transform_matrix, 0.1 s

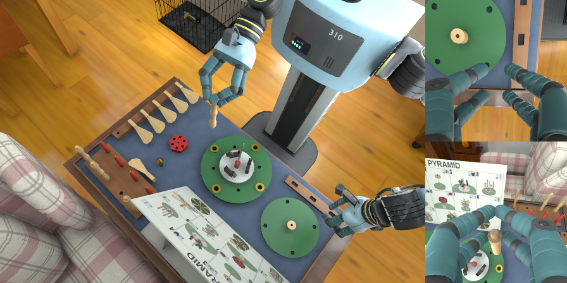R 461 -59 382, 81 13 -57, 16 -99 -1, 0, tips 19 -8 130, 19 6 130, -19 14 131, -19 -17 131. L 378 324 114, 5 -24 -97, -100 0 -5, 17, tips 19 17 131, 19 -17 131, -19 -16 131, -19 16 131. Base. Camera 727 169 884, -34 -28 -90, -68 73 3
right matrix: 0.561 0.158 0.812 0.461 0.086 -0.987 0.133 -0.059 0.823 -0.005 -0.568 0.382; gripper: 0.000; thumb: 0.019 -0.008 0.130; index: 0.019 0.006 0.130; middle: -0.019 0.014 0.131; ring: -0.019 -0.017 0.131
left matrix: -0.009 -0.999 0.050 0.378 -0.972 -0.003 -0.237 0.324 0.237 -0.050 -0.970 0.114; gripper: 0.017; thumb: 0.019 0.017 0.131; index: 0.019 -0.017 0.131; middle: -0.019 -0.016 0.131; ring: -0.019 0.016 0.131
base: 0.000 0.000 0.000

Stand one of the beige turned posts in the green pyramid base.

right matrix: 0.567 0.191 0.801 0.425 0.102 -0.981 0.162 -0.022 0.817 -0.010 -0.576 0.358; thumb: 0.019 -0.006 0.129; index: 0.019 0.003 0.129; middle: -0.019 0.009 0.129; ring: -0.019 -0.011 0.130
left matrix: -0.009 -0.999 0.050 0.378 -0.972 -0.003 -0.235 0.324 0.235 -0.050 -0.971 0.114; middle: -0.019 -0.016 0.130
